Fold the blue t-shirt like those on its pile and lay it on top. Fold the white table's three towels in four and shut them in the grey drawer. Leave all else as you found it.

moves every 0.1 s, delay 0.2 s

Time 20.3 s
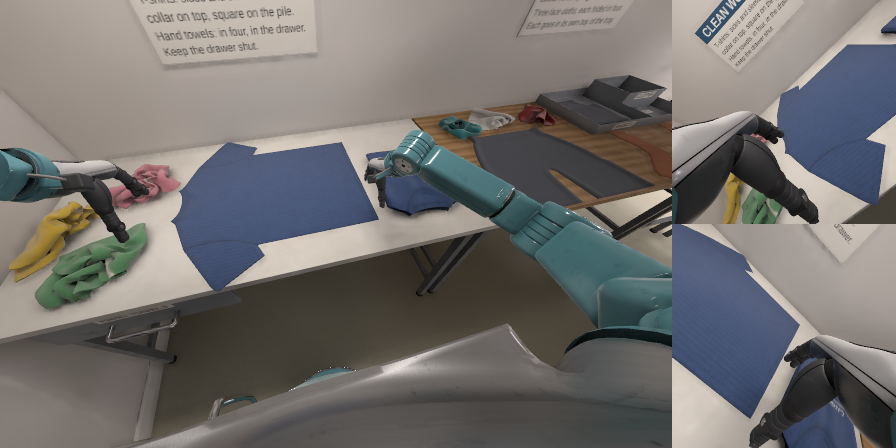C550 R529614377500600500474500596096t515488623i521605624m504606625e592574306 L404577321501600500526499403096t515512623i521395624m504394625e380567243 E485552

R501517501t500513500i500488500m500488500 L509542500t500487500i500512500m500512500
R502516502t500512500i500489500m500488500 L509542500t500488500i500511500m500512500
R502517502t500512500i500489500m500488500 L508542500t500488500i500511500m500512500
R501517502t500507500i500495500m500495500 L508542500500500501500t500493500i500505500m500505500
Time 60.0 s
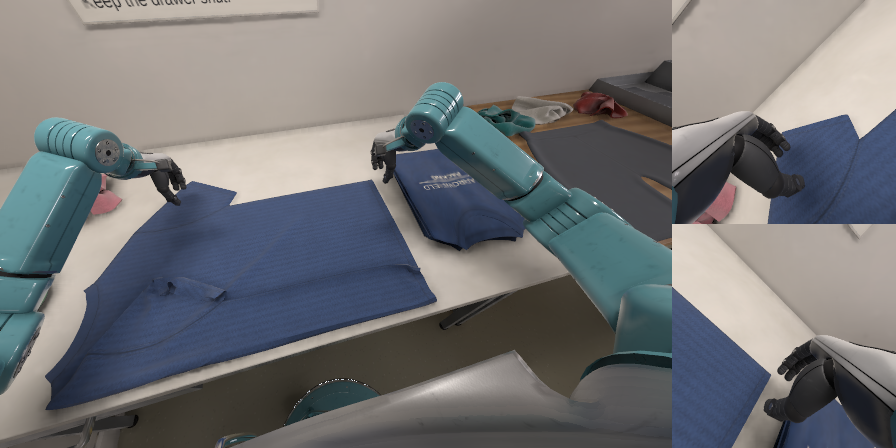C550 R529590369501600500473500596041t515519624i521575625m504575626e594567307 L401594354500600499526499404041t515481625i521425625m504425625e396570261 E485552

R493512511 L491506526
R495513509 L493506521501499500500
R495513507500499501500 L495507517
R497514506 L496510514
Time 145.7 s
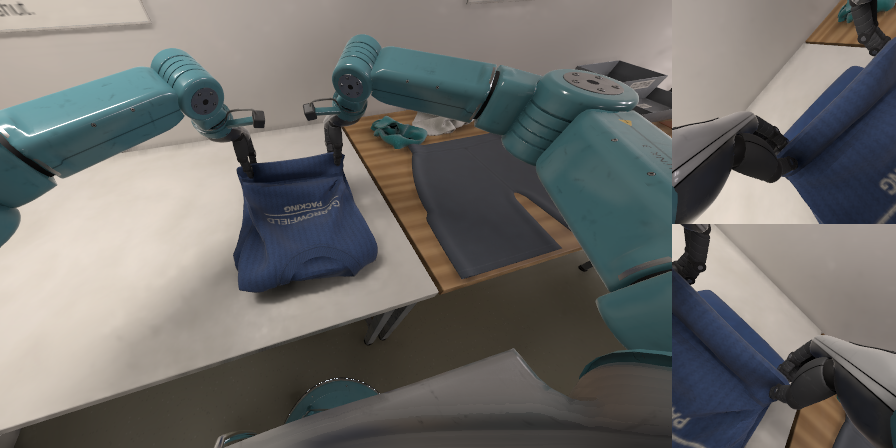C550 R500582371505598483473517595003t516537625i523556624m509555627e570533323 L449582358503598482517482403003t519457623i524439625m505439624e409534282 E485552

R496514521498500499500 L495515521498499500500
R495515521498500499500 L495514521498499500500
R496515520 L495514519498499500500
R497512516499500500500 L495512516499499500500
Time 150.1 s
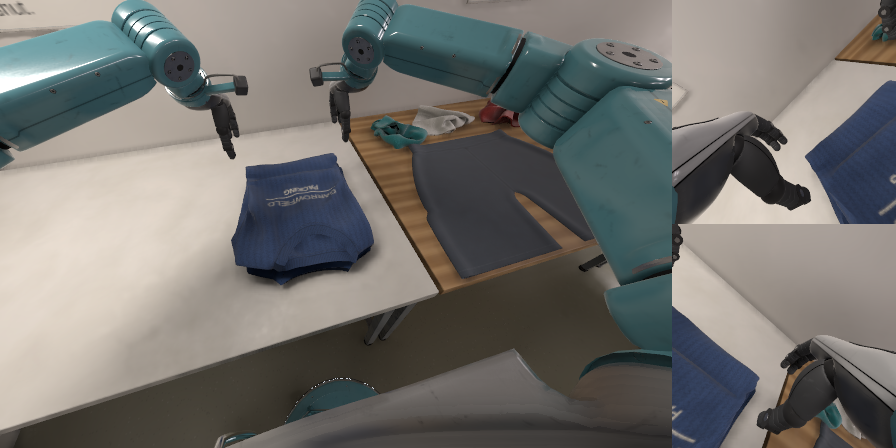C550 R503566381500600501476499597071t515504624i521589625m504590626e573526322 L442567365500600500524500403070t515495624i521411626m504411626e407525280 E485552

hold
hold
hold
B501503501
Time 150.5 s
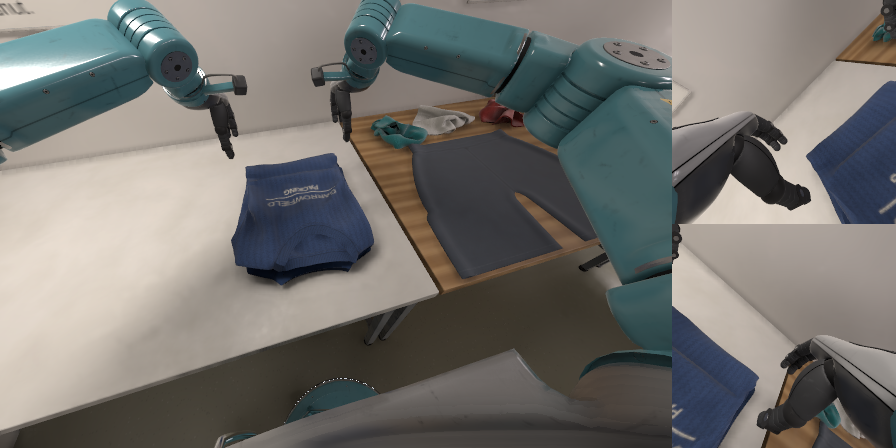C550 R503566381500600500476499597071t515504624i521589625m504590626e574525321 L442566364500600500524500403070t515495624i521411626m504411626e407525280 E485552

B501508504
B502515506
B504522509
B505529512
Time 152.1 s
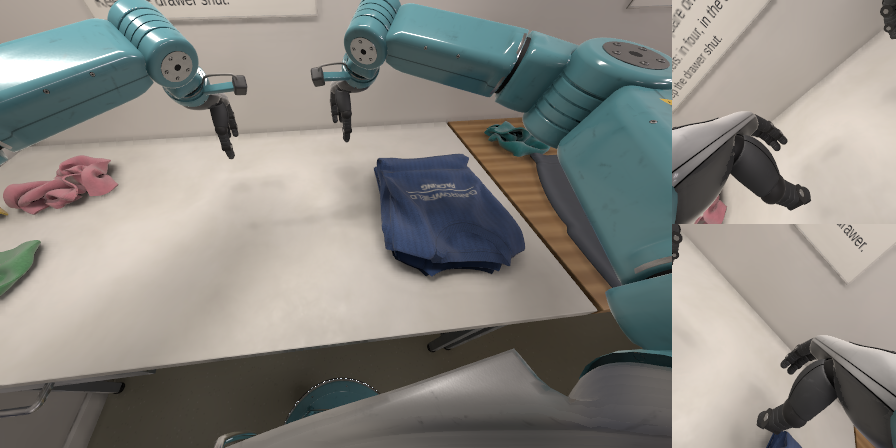C550 R503566381500600500476500597071t515504624i521589625m504590626e568525322 L442566364500600500524500403070t515495624i521411626m504411626e402525278 E485552

B510569528
B510567528
B510565527
B509562525
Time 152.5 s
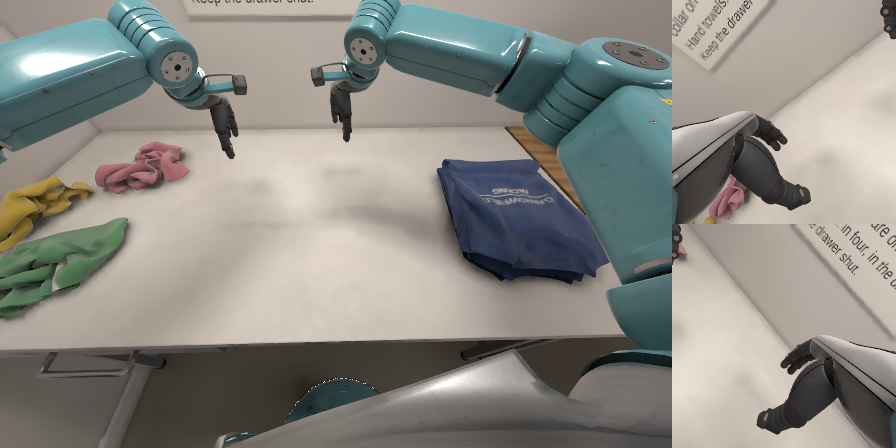C550 R503566381500600500476500597071t515504624i521589625m504590626e569525322 L442566364500600500524500403070t515495624i521411626m504411626e402525278 E485552

B509559524
B508555523
B508551521
B507545518
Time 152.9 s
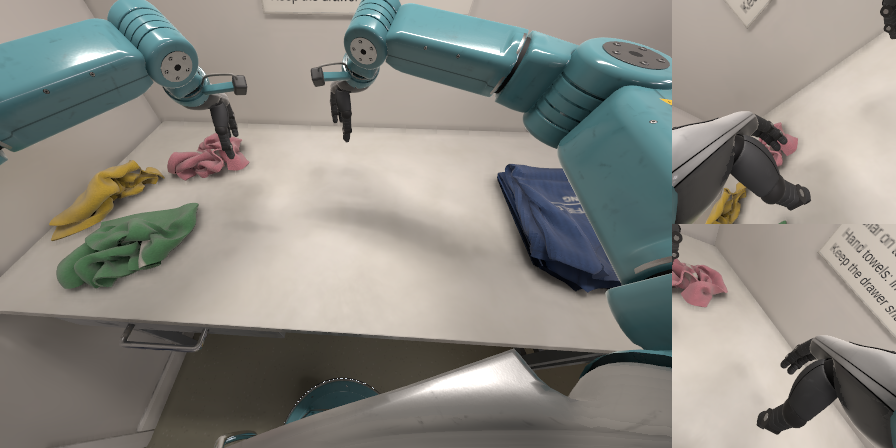C550 R503566381500600500476500597071t515504624i521589625m504590626e574525321 L442566364500600500524500403070t515495624i521411626m504411626e407525280 E485552

B506540516
B505534514
B505528512
B504521509
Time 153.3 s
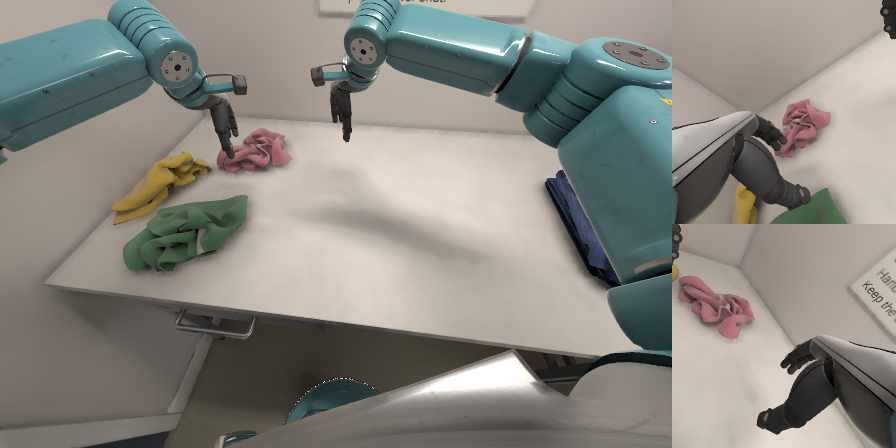C550 R503566381500600500476500597071t515504624i521589625m504590626e574525321 L442566364500600500524500403070t515495624i521411626m504411626e407525280 E485552

B502515506
B501508503
hold
hold
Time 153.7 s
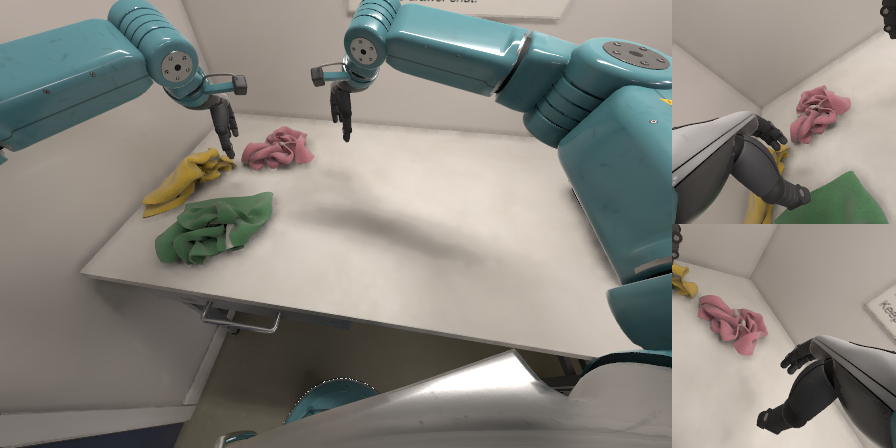C550 R503566381500600500476500597071t515504624i521589625m504590626e574525321 L442567364500600500524500403070t515495624i521411626m504411626e407525280 E485552

E501500
E516498
E544496
E573494
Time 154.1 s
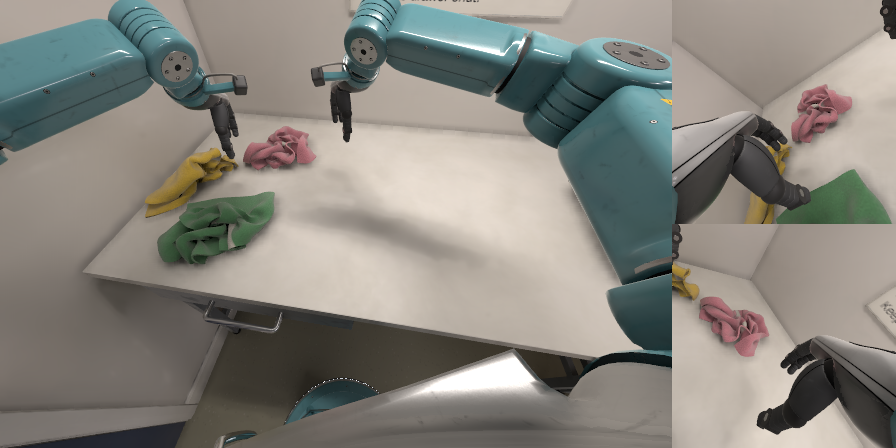C550 R503566381500600500476500597071t515504624i521589625m504590626e574525321 L442566364500600500524500403070t515495624i521411626m504411626e407525280 E485552

E587493
E579494
E552496
hold
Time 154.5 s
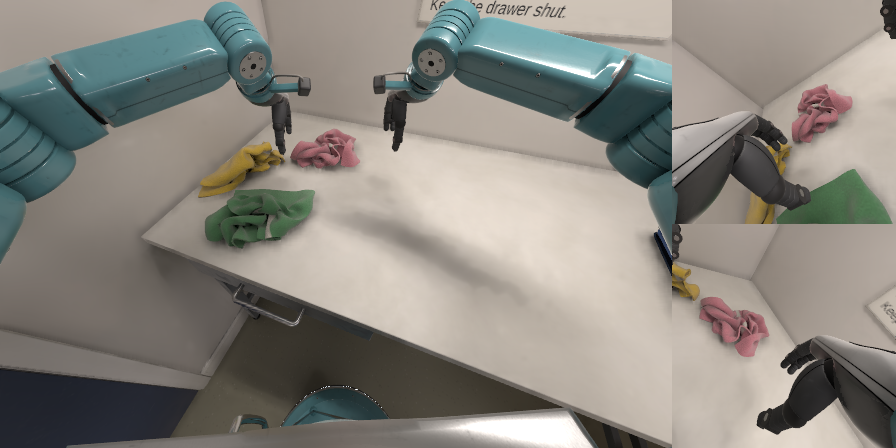C549 R540567375500600500501500600071t515504624i521589625m504590626e594526300 L477567375500600500499500400070t515495624i521411626m504411626e422526302 E500551

hold
hold
hold
hold
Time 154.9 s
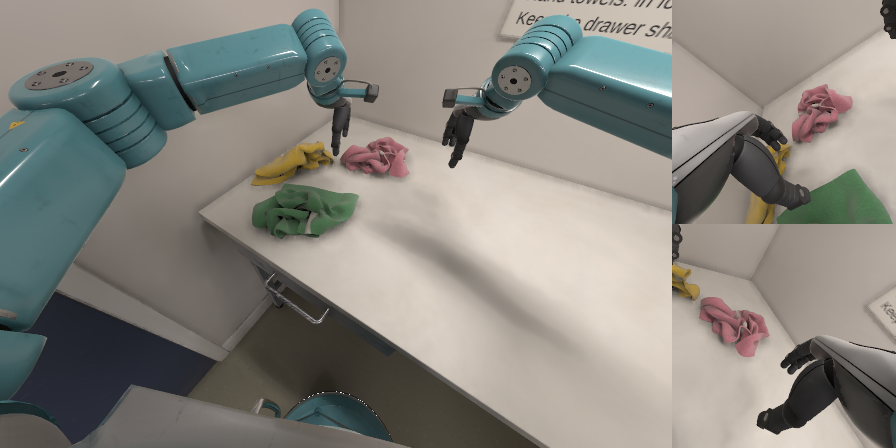C548 R565567366500600500519500598071t515504624i521589625m504590626e604526282 L503567377500600500481500402070t515495624i521411626m504411626e435526315 E510550

hold
L494501494500497500500
L488502487500493500500
L482503480500489500500
L477504476500487500500
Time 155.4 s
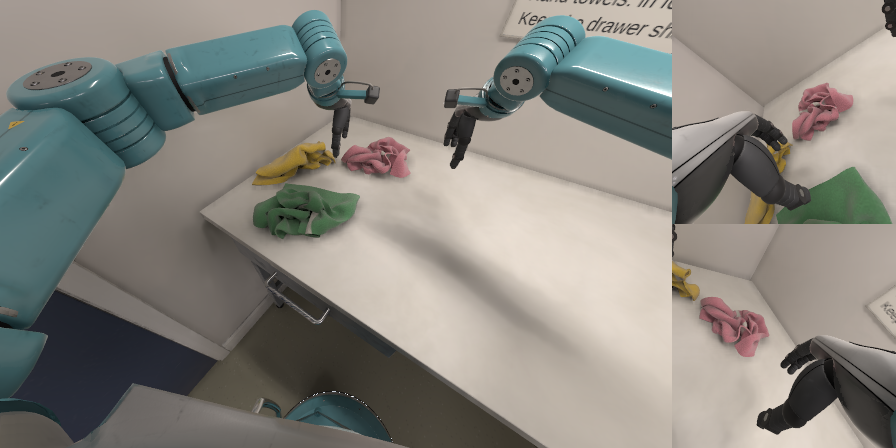C548 R565567366500600500519500598071t515504624i521589625m504590626e604526282 L501567375500600500484500401070t515495624i521411626m504411626e434526315 E510550

L475506474500486500500
L475507474500485500500
L476507475499485500500e484499496
L477508477499485501500e486498496
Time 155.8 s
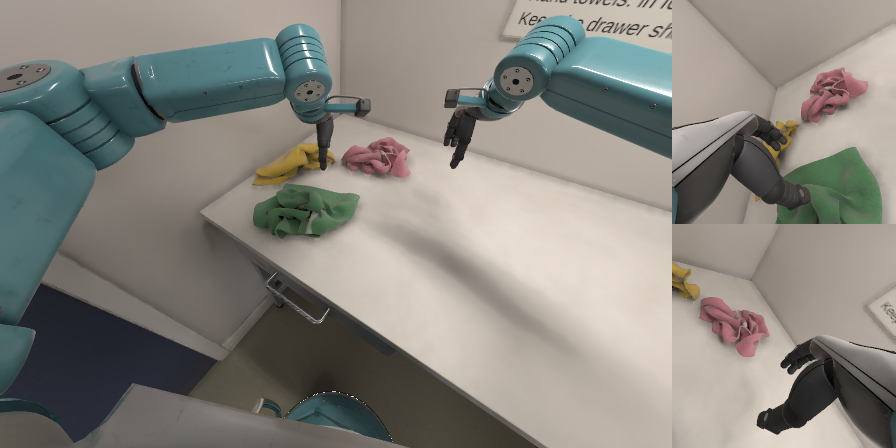C548 R565567366500600500519500598071t515504624i521589625m504590626e604526282 L492569365500600501503501400070t515495624i521411626m504411626e425526314 E510550

L477508478499485501500
L478508479499484500500
L479509481499484500500
L480510482499485501500
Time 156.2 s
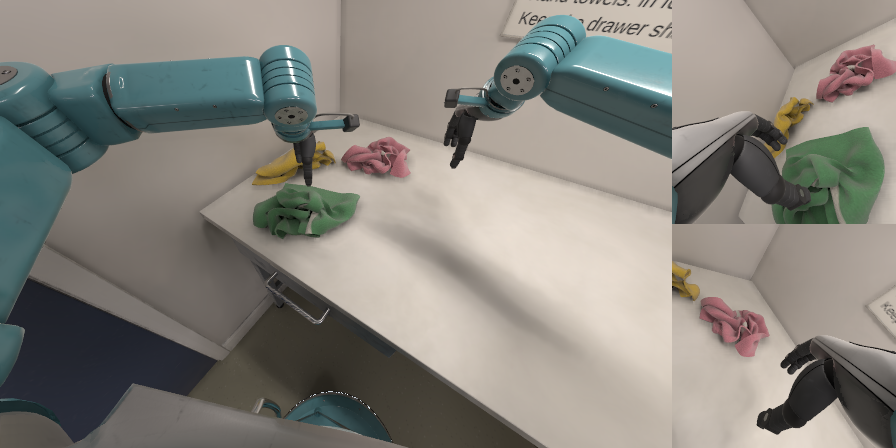C548 R565567365500600500519500598071t515504624i521589625m504590626e604526282 L482572355500600500525500403070t515495624i521411626m504411626e418526312 E510550

L480511482500485501500
L480512483500485500500e493499497
L481512484499485500500e492492496
L481512485499485500500e496492497
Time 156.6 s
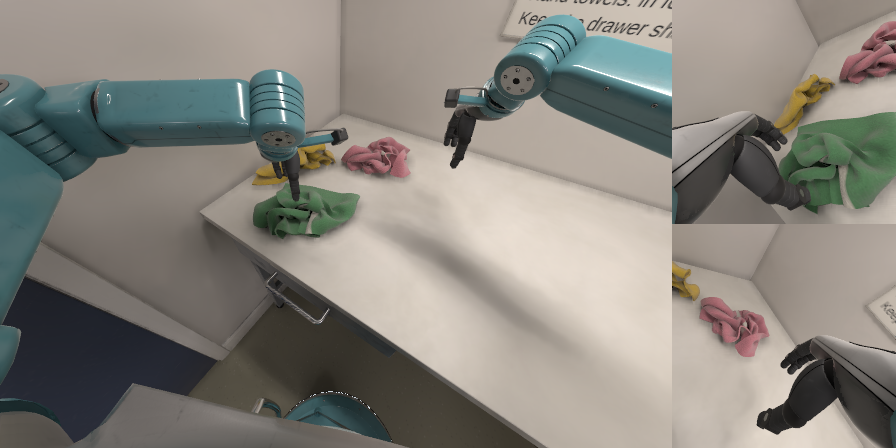C548 R565567365500600500519500598071t515504624i521589625m504590626e604526282 L474577347500600501546500411070t515495624i521411626m504411626e414528310 E510550

L482514486500485501500e497493498
L483514488500486501500e497494498
L486511491499489500500e499495498
L490508493499492500500e500497499
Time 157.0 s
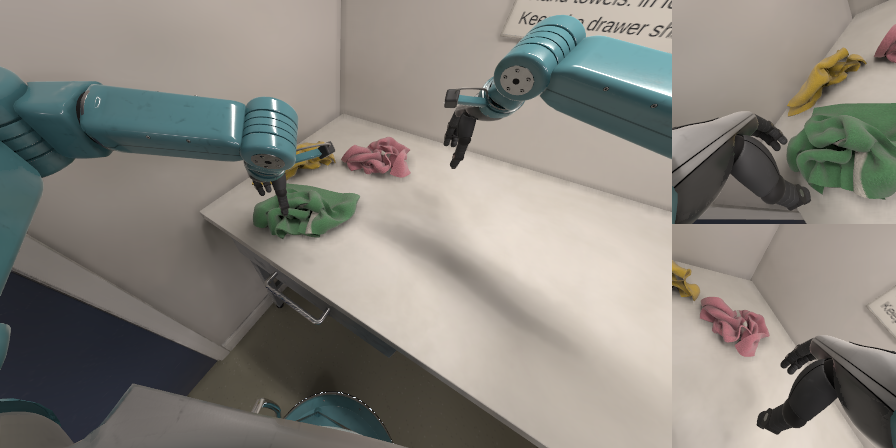C548 R565567365500600500519500598071t515504624i521589625m504590626e604526282 L467582341500600500563500422070t515495624i521411626m504411626e411525309 E510550

L495505496500495500500e501499500
hold
hold
hold
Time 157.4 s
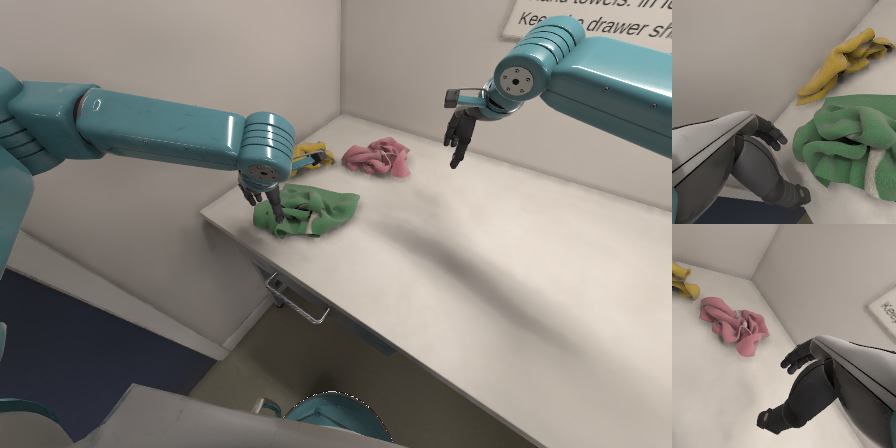C548 R565567365500600500519500598071t515504624i521589625m504590626e604526282 L462586338500600500572500431070t515495624i521411626m504411626e410524308 E510550

hold
L501507499500499500500t500494500i500505500m500506500e503497501
L502514498500497500500t500488500i500511500m500511500e509497503
L503517497500496500500t500488500i500511500m500512500e509501504
L503517497500496500500t500496500i500502500m500501499e507506504
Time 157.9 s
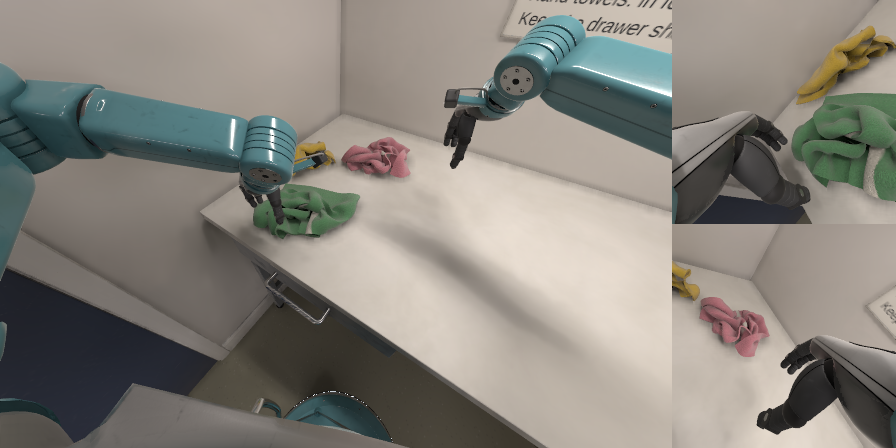C548 R565567366500600500519500598071t515504624i521589625m504590626e604526282 L463587338500600500573500432065t515493624i521413626m504414626e411524309 E510550

L502516498500497500500t501485498i500508499m500505499
L502514498500497500500t500498500i500503500m500502500
L501514498500497500500t500492499i500508499m500506499
L500513499500497500500t499505501i500499500m500501500
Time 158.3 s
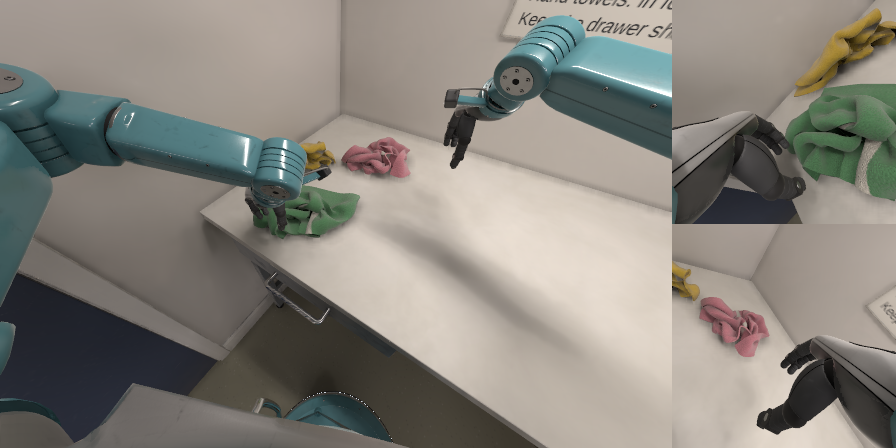C548 R565567366500600500519500598071t515504624i521589625m504590626e604526282 L464594337500600500577500436043t515480624i521422625m504421625e414525310 E510550

L500512500i500499500
L500510500500499500500t500504501
L500510500
L500510500
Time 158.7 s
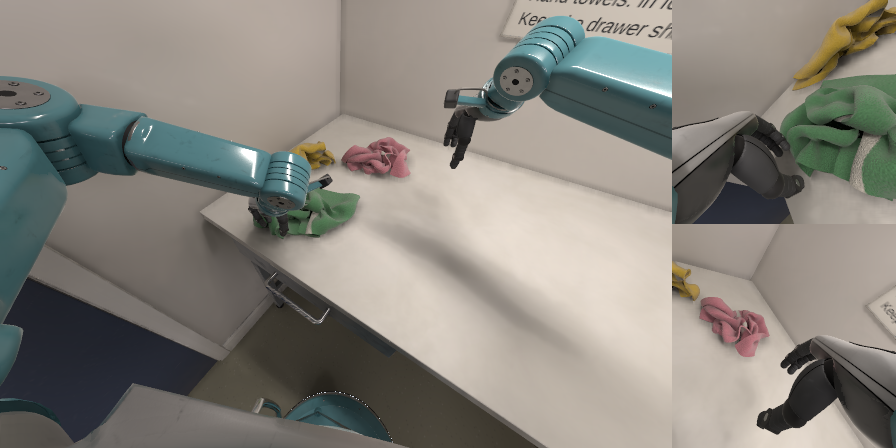C548 R565567366500600500519500598071t515504624i521589625m504590626e604526282 L464600337500600500579500438043t515482624i521424625m504424625e416529311 E510550

L500510500
L500510500
L500509500
L500507500
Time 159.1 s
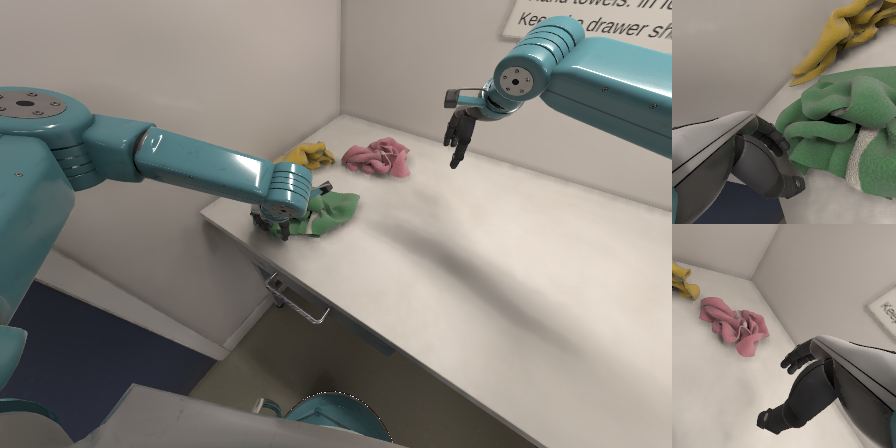C548 R565567366500600500519500598071t515504624i521589625m504590626e604526282 L464604337500600500579500439044t515483625i521424625m504424625e417531312 E510550

L500507500
L500507500e502500501
hold
hold
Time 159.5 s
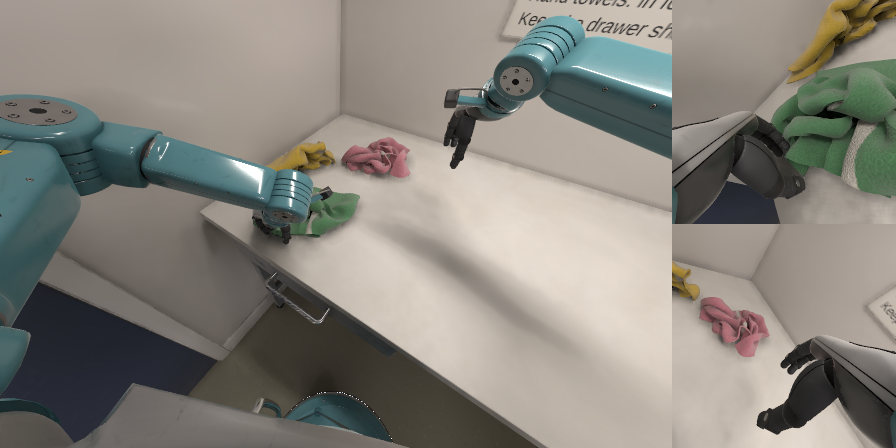C548 R565567366500600500519500598071t515504624i521589625m504590626e604526282 L464607337500600500579500439044t515483625i521424625m504424625e417533312 E510550

hold
Lt500496500i501502501m500502501
Lt500494499i500504500m500504500
Lt500494500i500505500m500505500
Lt500495500i500506500m500506500
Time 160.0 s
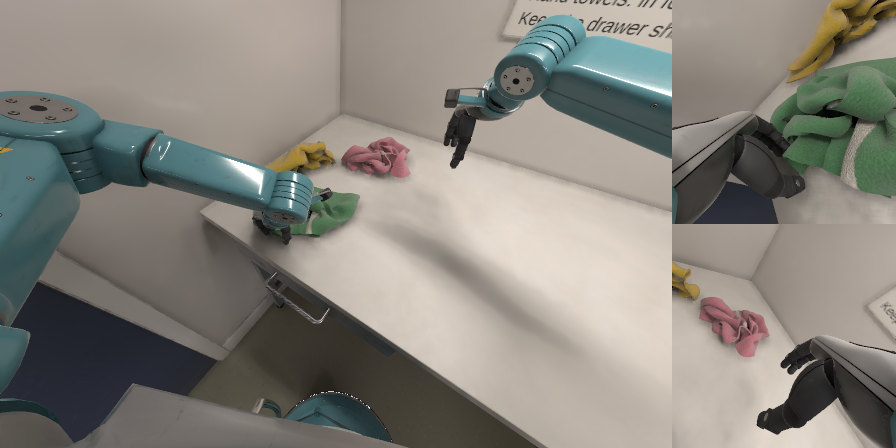C548 R565567365500600500519500598071t515504624i521589625m504590626e604526282 L464607337500600500579500439042t515481625i521425626m504425625e418533312 E510550

Li500505500m500505500
Lt500496500i500505500m500505500
Lt500496500i500506500m500505500
Lt500496500m500505500
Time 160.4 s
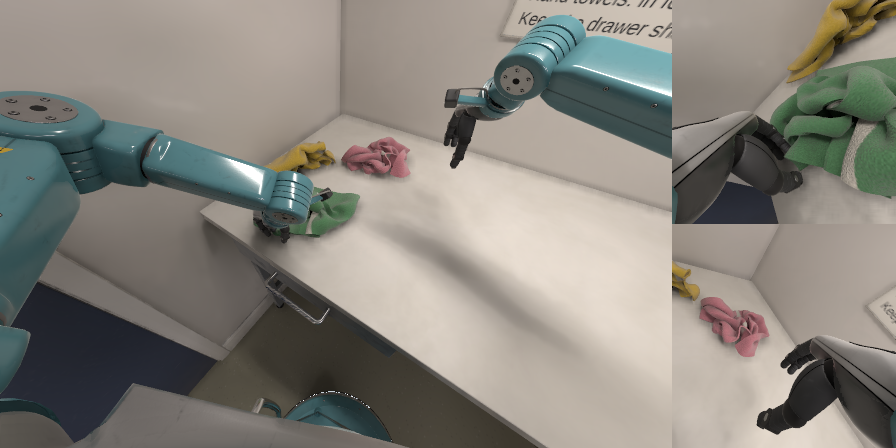C548 R565567365500600500519500598071t515504624i521589625m504590626e604526282 L464607337500600500579500439030t515475625i521430626m504431625e418533312 E510550

Lt500495500i500506500m500505500
Lt500495500i500506500m500505500
Li500506500m500505500
Lt500495500i500506500m500505500
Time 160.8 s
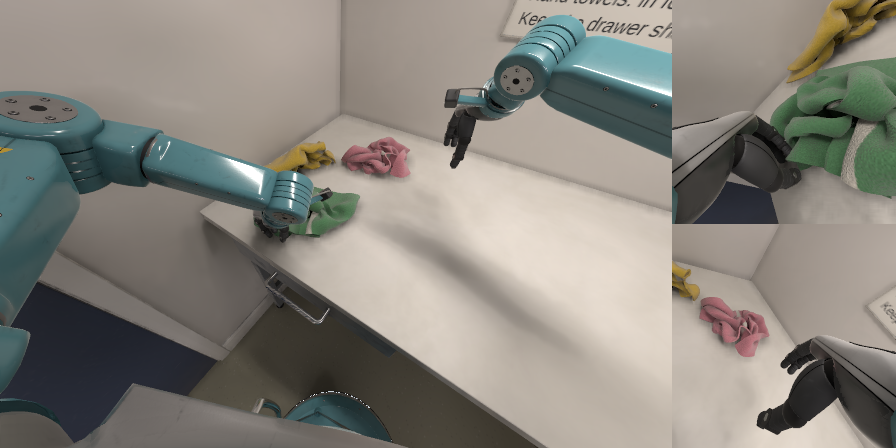C548 R565567365500600500519500598071t515504624i521589625m504590626e604526282 L464607337500600500579500439019t515470625i521436626m504437625e418533312 E510550

Lt500495500i500506500m500505500
Lt500495500i500507500m500505500
Lt500495500i500507500m500505500
Lt500495500i500507499m500506500
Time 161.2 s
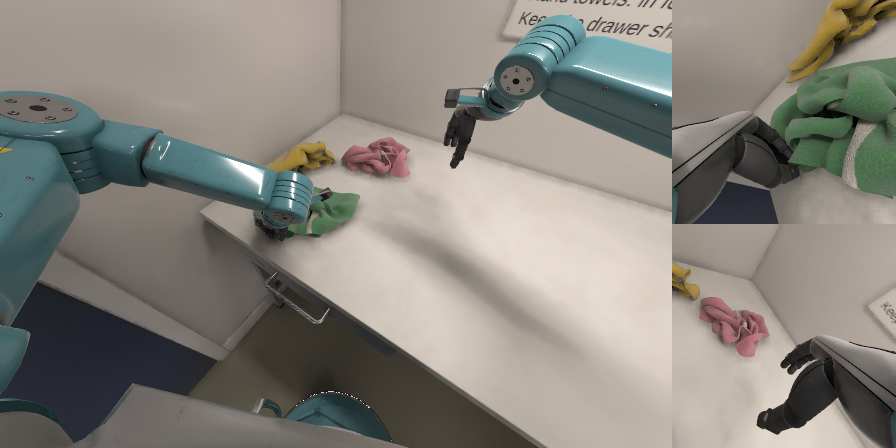C548 R565567365500600500519500598071t515504624i521589625m504590626e604526282 L464607337500600500579500439009t516466625i521442626m504442625e418533312 E510550

Lt499495500i500508498m500506500
Lt499495500m500506500
Lt500494500m500505500
Lt500493499
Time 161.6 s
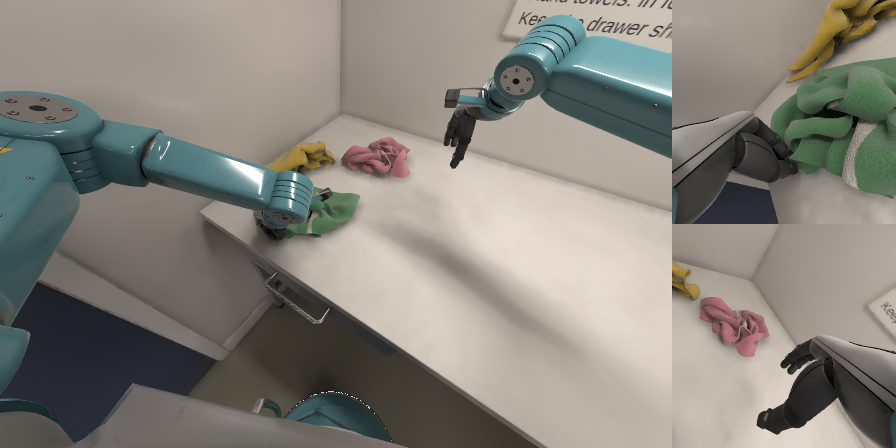C548 R565567365500600500519500598071t515504624i521589625m504590626e604526282 L464607337500600500579500439000t515460625i521450626m504450626e418533312 E510550

Lt501494499i500502499m500502499
Lt502483493i498511495m501506496
Lt504470485i497520490m501511493
Lt505462478i497526486m502513492
Lm501513492
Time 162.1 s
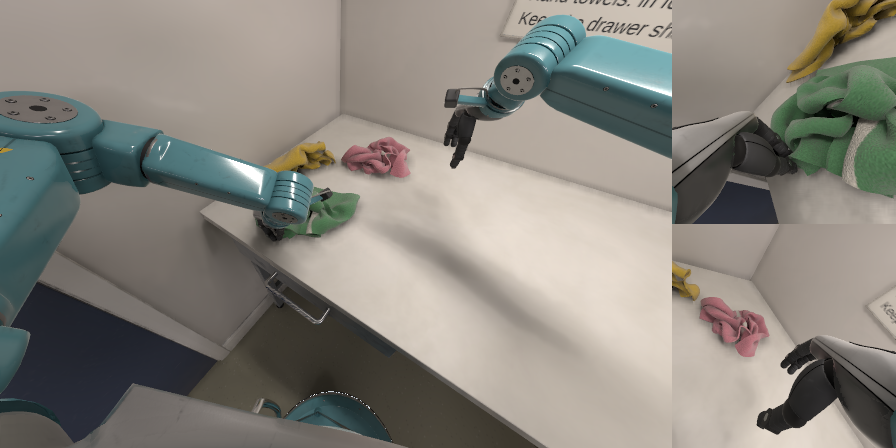C548 R565567365500600500519500598071t515504624i521589625m504590626e604526282 L464607337500600500579500439000t515458625i521450625m504453626e418533312 E510550

hold
Lt506467481
hold
hold
Lm502512493
hold
L500501500
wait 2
L500498498500499500500i497524487m502511493
L499495496500498500500t505480489i498513493m501502497
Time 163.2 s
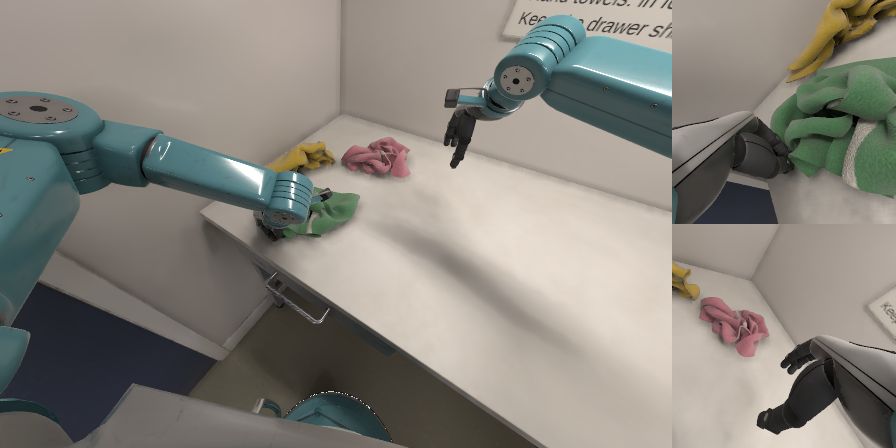C548 R565567365500600500519500598071t515504624i521589625m504590626e604526282 L464608337500600500579500439000t513454624i521451625m504454625e418533312 E510550

L499492497500498500500t502507499i500491500m500486500
L500491497500497500500t502521501i499475501m499473502
L501490498500497500500t501527502i498475501m499473503
L502490499500497500500t500523502i498481500m501483500
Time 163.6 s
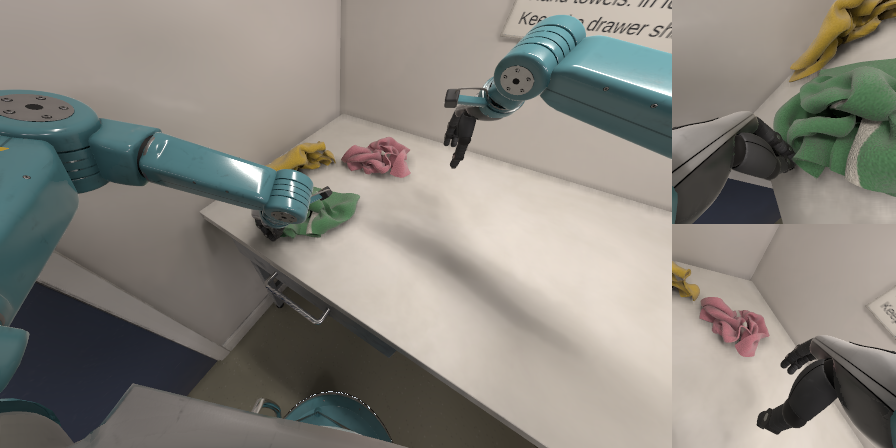C548 R565567365500600500519500598071t515504624i521589625m504590626e604526282 L464606336500600500580500440000t514454623i524451625m504451625e417532312 E510550

L504488500499497500500m501493498
L505487501499496500500
L506488502500495500500t500502500m500499500e509491502
L507492504500495500500e511488502
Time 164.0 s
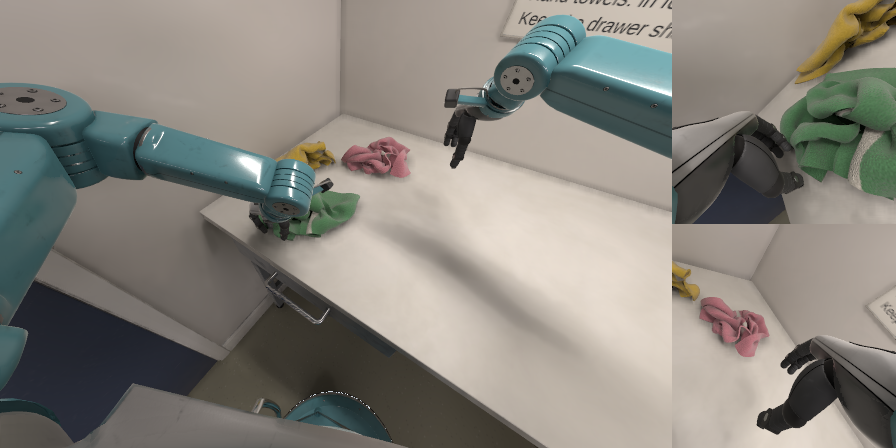C548 R565567365500600500519500598071t515504624i521589625m504590626e604526282 L465601335500600500583500444039t515480625i521426625m504426626e418530312 E510550

L508499506500495500500e515491503
L509506507500496500500e516500504
L506510505500497500500e511505503
L503511503500498500500
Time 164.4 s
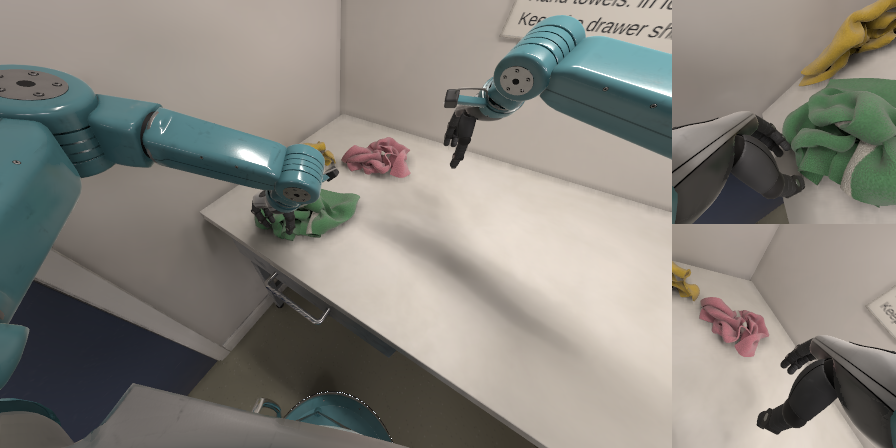C548 R565567366500600500519500598071t515504624i521589625m504590626e604526282 L467598337500600500587500450042t515481624i521425625m504425625e422527313 E510550

L501510501
L500510500
L500510500
L499511500
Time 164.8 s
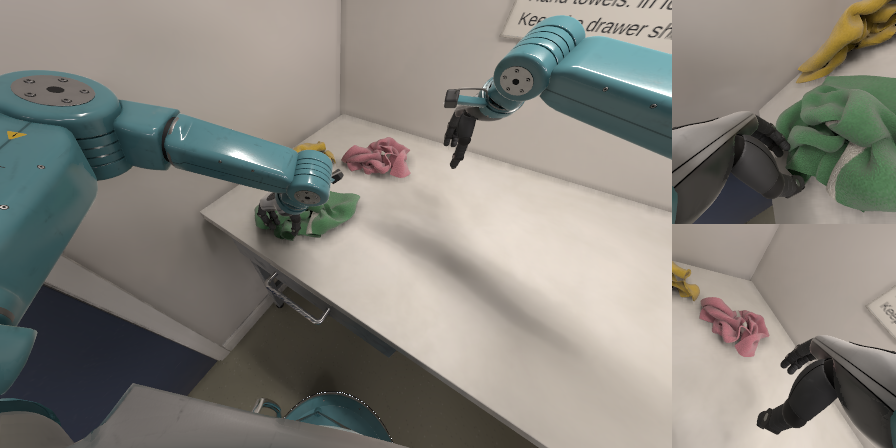C548 R565567366500600500519500598071t515504624i521589625m504590626e604526282 L469602338500600500588500453042t515482624i521425625m504425625e426529314 E510550

L499512500
L500512500
L500510499i500498501
Li501498501
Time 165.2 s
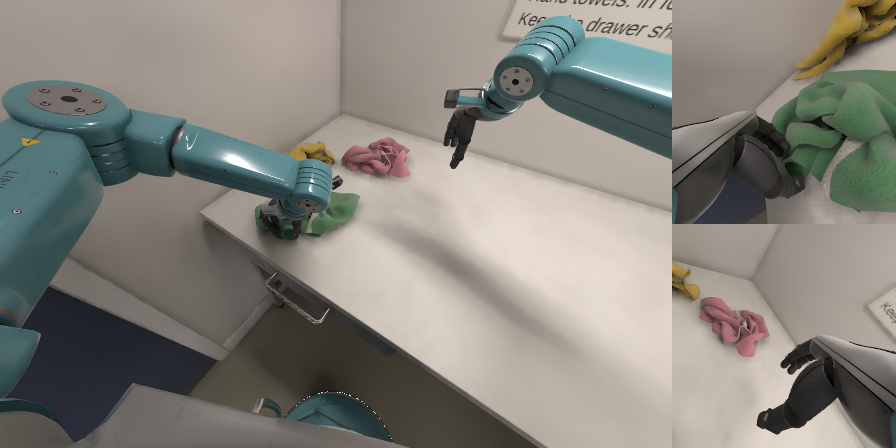C548 R565567366500600500519500598071t515504624i521589625m504590626e604526282 L469606339500600500588500453041t515482624i521426625m504425625e426531315 E510550

hold
Li501497501
hold
Lt500494500i500503501m500505500
L500506499
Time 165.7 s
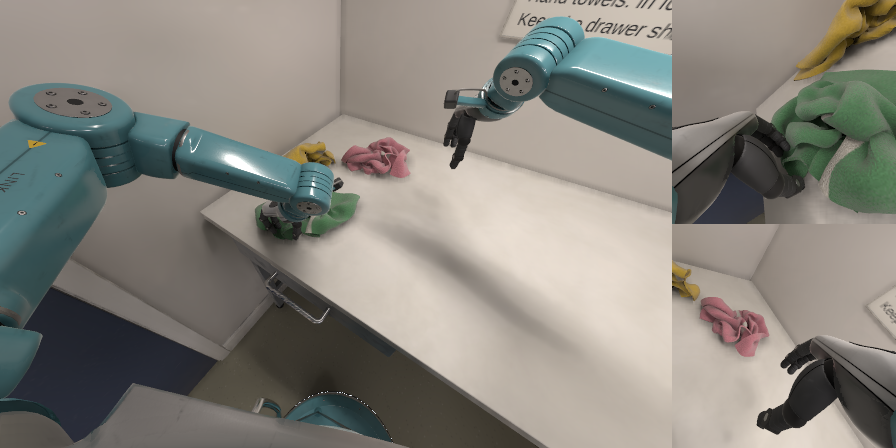C548 R565567366500600500519500598071t515504624i521589625m504590626e604526282 L469607339499600502588502453041t515482624i521426625m504425625e427532315 E510550

Lm500505500
L501506499t500495500i500504500m500506500
Lt500496500i500505500m500505500
Lt500496500i501500500m500506500
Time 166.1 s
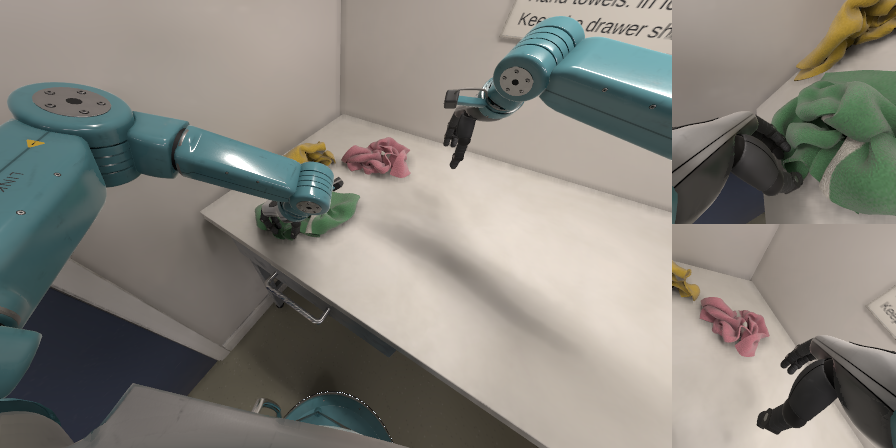C548 R565567366500600500519500598071t515504624i521589625m504590626e604526282 L469606339499600502588502453033t515476624i521427625m504430625e427532315 E510550

Lt500495500m500506500
Lm500506500
Lt500496500m500506500
Lt500496500i500499501m500506500
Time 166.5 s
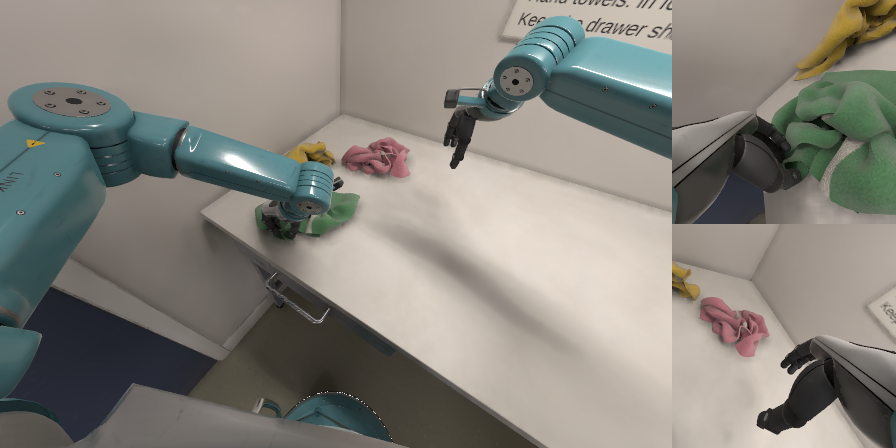C548 R565567366500600500519500598071t515504624i521589625m504590626e604526282 L469606339499600501588502453025t515472625i521427625m504436626e427532315 E510550

Lt500496500m500506500
Lt500495500m500506500
Lt500495500i500499500m500506499
Lt500495500m500506499
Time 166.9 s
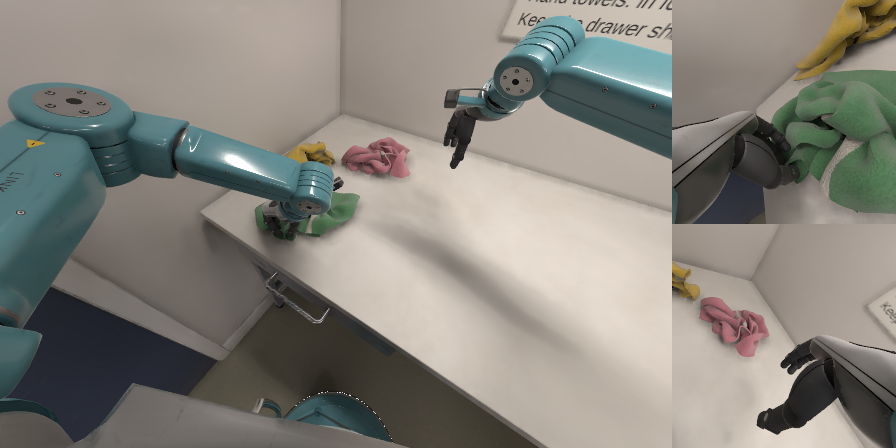C548 R565567366500600500519500598071t515504624i521589625m504590626e604526282 L469606339499600501588502453016t515466625i521427625m504444626e427532315 E510550

Lt500495500m500506500
Lt500494500m500506500
Lt500493499i500499501
Lt500491499i500500501m501504498
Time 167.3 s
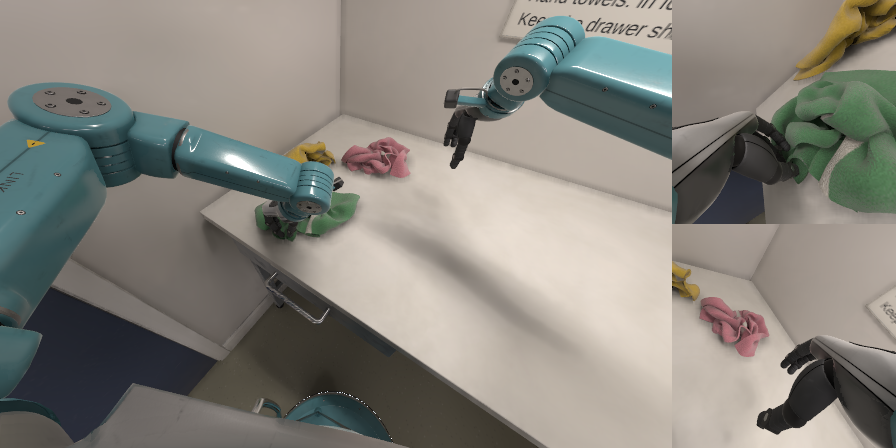C548 R565567366500600500519500598071t515504624i521589625m504590626e604526282 L469606339499600501588501453012t515464625i521426625m504448627e427532315 E510550

Lt501479492i500509499m501509495
Lt503466484i500519496m502514492
Lt504460478i500524493m502518490
Lt502472483m502512493
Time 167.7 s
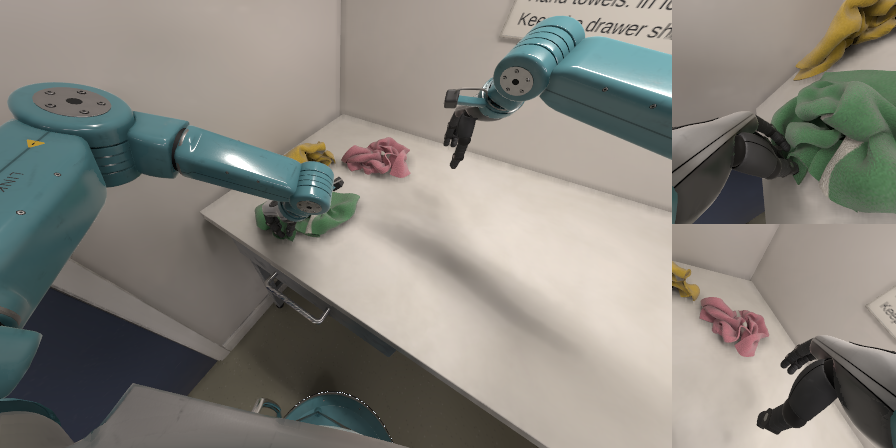C548 R565567366500600500519500598071t515504624i521589625m504590626e604526282 L469606339499600501588501453009t516461626i521427625m504448627e427532315 E510550

L500505499t503479487m501504498
hold
hold
L499500499
L498495499
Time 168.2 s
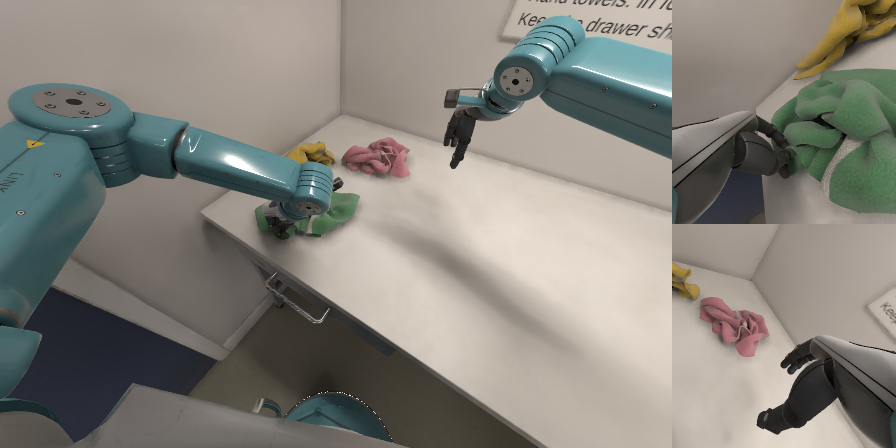C548 R565567366500600500519500598071t515504624i521589625m504590626e604526282 L469607339499600501588501453000t517443619i522431624m505463620e427532315 E510550

L498490499
L499486499
L500482499500502500500
L502480499500505500500e497485498
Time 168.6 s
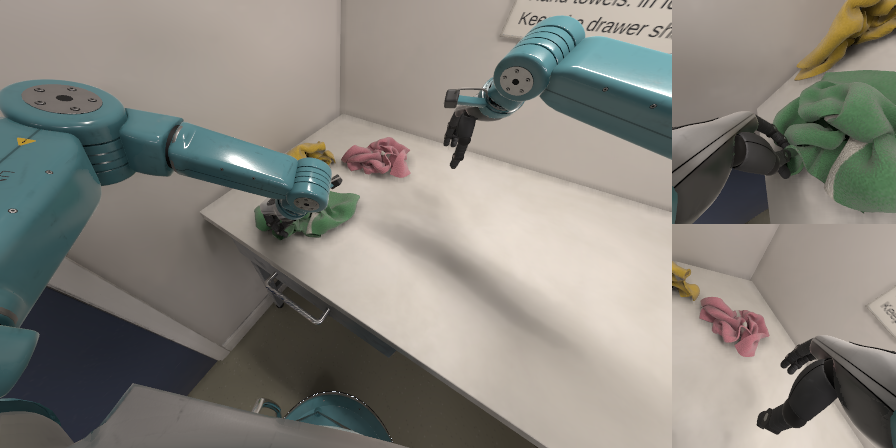C548 R565567366500600500519500598071t515504624i521589625m504590626e604526282 L469604338500600500588500453000t517442619i522431624m505463620e425530314 E510550

L503478498500506500500e496482497
L503476498500506500500e498483497
L504473497499506500500e498474495
L505473497499506500500e501475495
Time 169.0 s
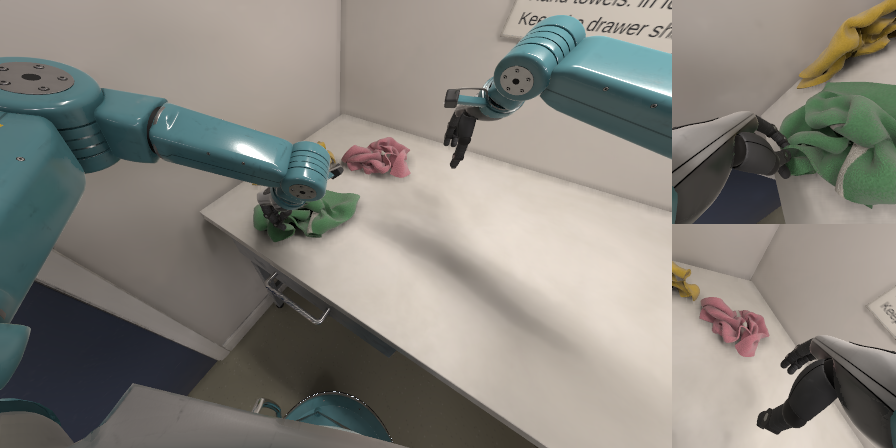C548 R565567366500600500519500598071t515504624i521589625m504590626e604526282 L469596337500600500586500448000t517442619i522431624m505463620e424525313 E510550

L504482498500504500500e499483496
L501494499
hold
hold
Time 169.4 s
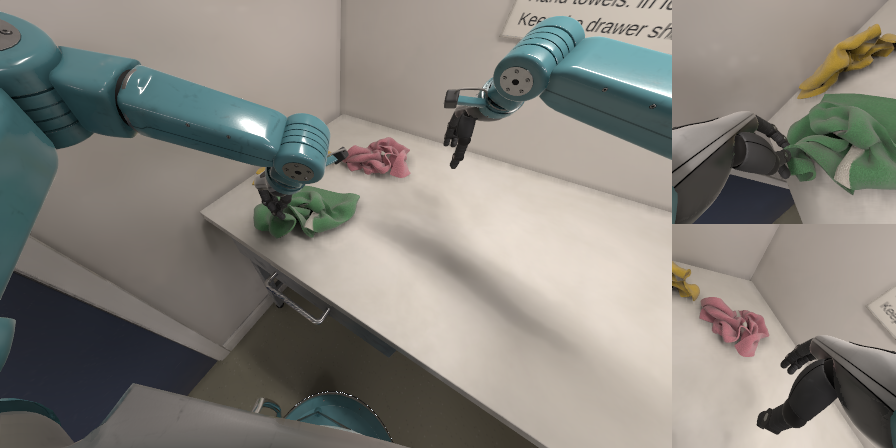C548 R565567366500600500519500598071t515504624i521589625m504590626e604526282 L471586336500600500581500442000t517442619i522431624m505463620e423516312 E510550

hold
hold
hold
R503500493501500502500 L501495500501503501500
R507501485502499504500 L503489500502506502500
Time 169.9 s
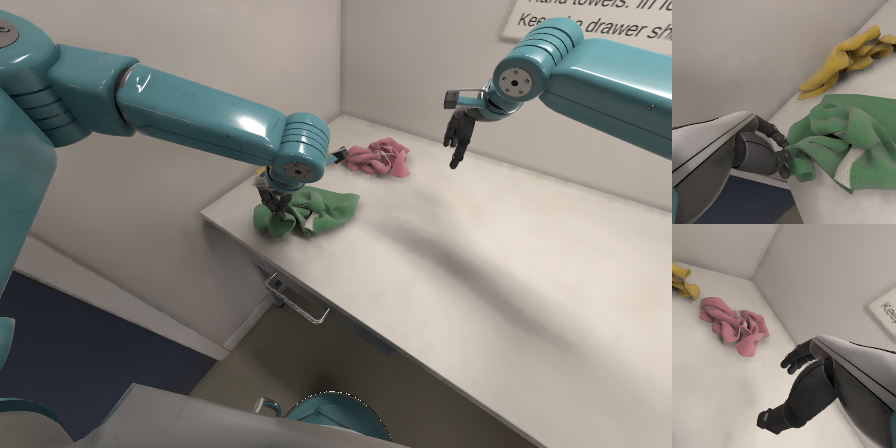C548 R565567366500600500519500598071t515504624i521589625m504590626e604526282 L471586336500600500581500441000t517442619i522431624m505463620e424516311 E510550

R513501475503499507500 L506482499503510502500
R515501469504499509500 L508478499503513503500e503480494
R515502468504499509500 L508475499504514503500e504473491
R513503468503498509500 L508475499504514503500e502476491
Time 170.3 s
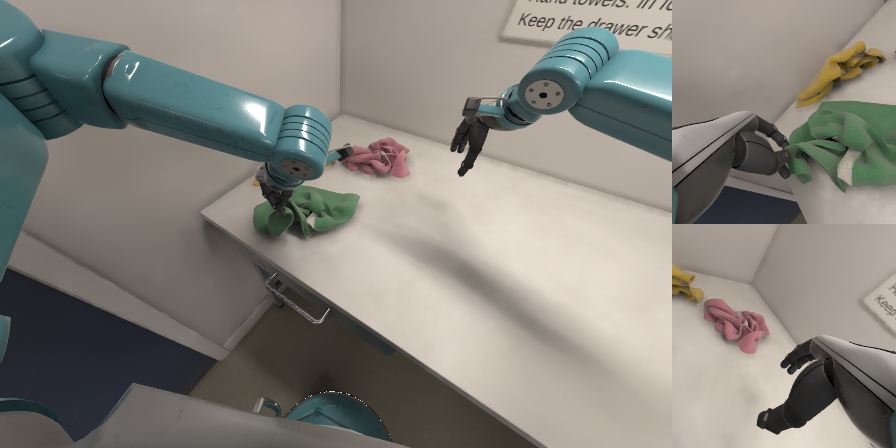C548 R569568358493600504518497598071t515504624i521589625m504590626e611528276 L472581336498600503574504433000t517442619i522431624m505463620e424514311 E510550

R511504470503498510500 L508477499504514503500e500482492
R509503472504499510500 L508476500504514503500
R506504474504499510500 L508477499504514504500
R503503477504498510500 L508477499504514503500
